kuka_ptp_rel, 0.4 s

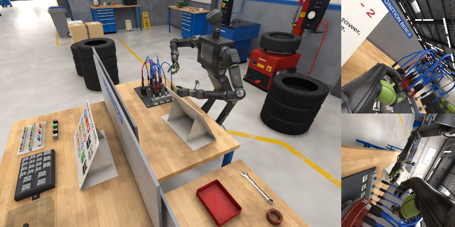R joints 48 70 -68 139 46 -19 -53, 404 -98 1026, 87 30 -40, -34 94 -3, 26, tips 15 26 124, 24 67 125, 7 67 125, -10 40 66, -21 39 59. L joints 6 44 -35 111 126 -7 0, 447 78 964, 12 -99 -6, -99 -12 -1, 27, tips 16 -26 125, 24 -68 126, 7 -68 125, -10 -41 64, -22 -39 58. Torso joints 457. Base. Camera 1115 1296 1708, -37 -72 -59, -89 46 0

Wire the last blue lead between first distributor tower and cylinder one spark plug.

R: PTP_REL {A1 9.09, A2 3.49, A3 -8.06, A4 -0.39, A5 16.99, A6 4.32, A7 -15.12}
L: PTP_REL {A1 -3.98, A2 15.17, A3 4.18, A4 10.93, A5 4.57, A6 8.02, A7 8.45}
L: GRIP(26.8)
L: SET_ring({ring_x 0.0, ring_y 0.8, ring_z 1.4})
